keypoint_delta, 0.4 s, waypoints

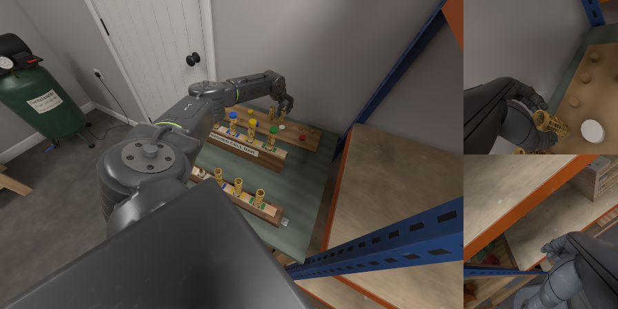R 366 490 -213, -63 48 61, 74 62 28, 81, tips 13 -10 103, 18 89 104, 3 90 105, -11 90 102, -24 88 86. L 233 524 637, 0 100 0, -83 0 -56, 32, tips 12 -17 105, 20 -62 106, 5 -62 105, -8 -34 55, -18 -33 50. Base. Head 53 53. Camera 594, 0 80 61, 100 0 0

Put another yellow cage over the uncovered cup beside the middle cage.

R500500500501500500500500500 L500500500512499509488499493t500492500i500510500m500506500r500500499l500500500 B500500500
